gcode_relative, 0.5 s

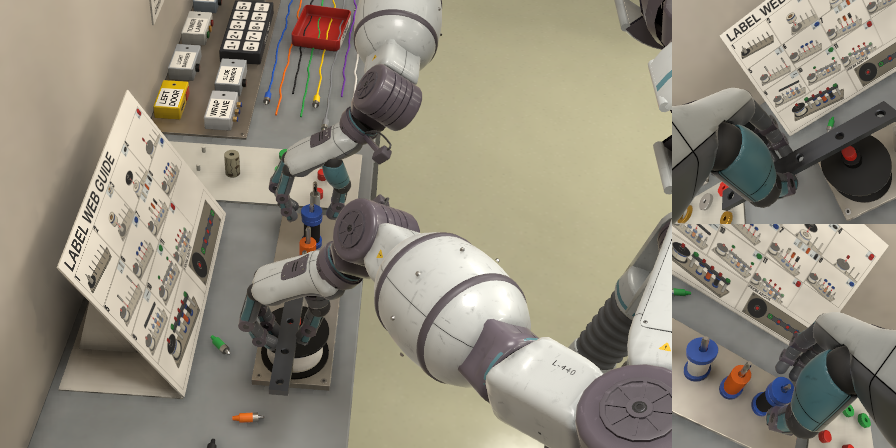R 564 -55 953, 0 0 -100, 100 -1 0, 47, tips 22 24 153, 34 91 155, 9 92 155. L 564 283 1015, 0 -2 -100, -100 1 0, 20, tips 21 -37 153, 29 -77 155, 6 -78 154. Base. Camera 438 1240 2088, 5 -74 -67, -100 -8 2

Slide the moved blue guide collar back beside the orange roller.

T1 G91 G1 X0.0 Y0.0 Z0.0 A0.0 B0.0 C0.0 S27.6
T1 M100 (thumb) -0.5 7.8 0.0
T1 M100 (index) 0.0 -11.8 0.0
T1 M100 (middle) 0.0 -8.8 0.0
T2 G91 G1 X0.0 Y0.0 Z0.0 A0.0 B0.0 C0.0 S5.4
